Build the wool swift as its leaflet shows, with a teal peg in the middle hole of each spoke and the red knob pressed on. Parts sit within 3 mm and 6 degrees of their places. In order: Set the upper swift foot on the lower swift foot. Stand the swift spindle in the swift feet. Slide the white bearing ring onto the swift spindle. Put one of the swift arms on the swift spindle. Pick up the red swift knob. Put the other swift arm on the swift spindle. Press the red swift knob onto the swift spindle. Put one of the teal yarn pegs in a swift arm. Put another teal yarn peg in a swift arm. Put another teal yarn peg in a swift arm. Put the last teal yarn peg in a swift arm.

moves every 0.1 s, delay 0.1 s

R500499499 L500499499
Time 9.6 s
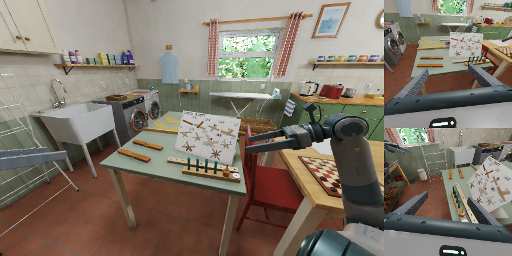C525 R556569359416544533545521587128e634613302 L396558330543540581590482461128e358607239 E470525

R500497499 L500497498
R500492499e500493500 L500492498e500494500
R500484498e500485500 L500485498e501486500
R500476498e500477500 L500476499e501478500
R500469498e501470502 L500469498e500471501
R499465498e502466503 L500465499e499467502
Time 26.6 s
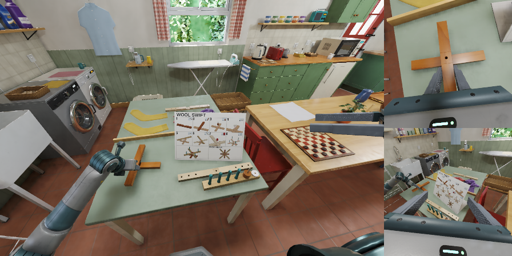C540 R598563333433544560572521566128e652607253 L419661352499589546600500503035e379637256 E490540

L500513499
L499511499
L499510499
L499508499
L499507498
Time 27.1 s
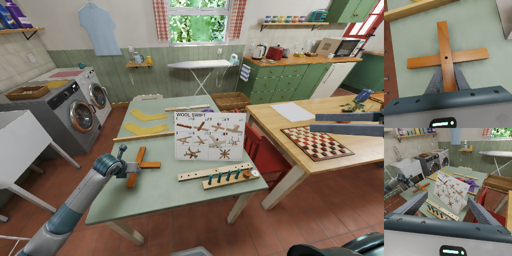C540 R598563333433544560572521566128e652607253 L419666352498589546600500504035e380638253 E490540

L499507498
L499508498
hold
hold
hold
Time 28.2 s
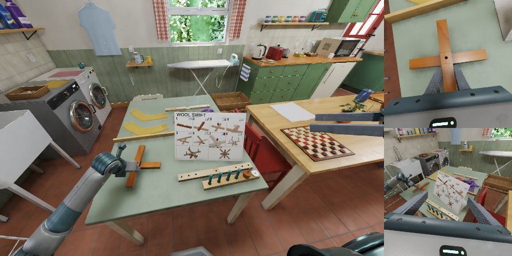C540 R598563333433544560572521566128e652607253 L419662352498589546600500504035e379637254 E490540

hold
hold
hold
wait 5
L499506499498501500500
L499512499496501500500
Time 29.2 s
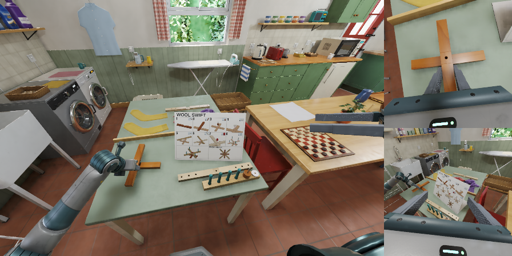C540 R598563333433544560572521566128e652607253 L419660352498589546600500504035e378635256 E490540

L499514499
L500512499
L499511499
L499510499
L499508499
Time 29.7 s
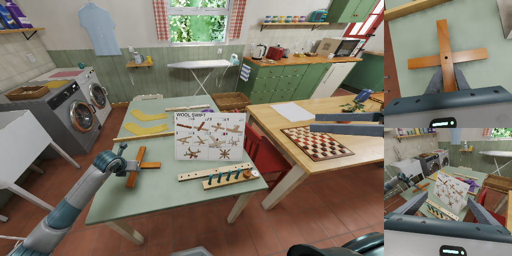C540 R598563333433544560572521566128e652607253 L419665352499591542600500503035e378636256 E490540

L499506499
L499505499
L500505499
hold
hold
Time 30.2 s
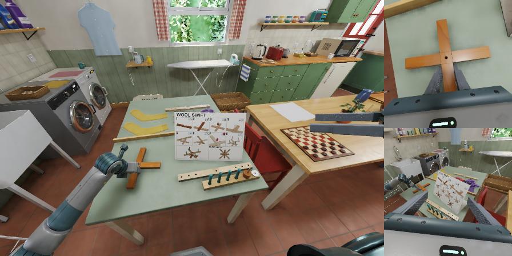C540 R598563333433544560572521566128e652607253 L419668352499591542600500503035e379636255 E490540

hold
L499501499500500500521
hold
hold
hold
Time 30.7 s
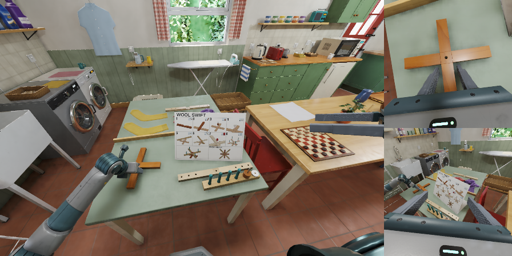C540 R598563333433544560572521566128e652607253 L419669352499591542600500503056e379636255 E490540

L499497499
L499485499
R498502499500500499500 L497470498501500500500
R494516501497499495500 L489454495502500500500e476477509
R489533504495499491484 L479446490504500500500e465468504
R484551506493499487500 L470442486505500500500
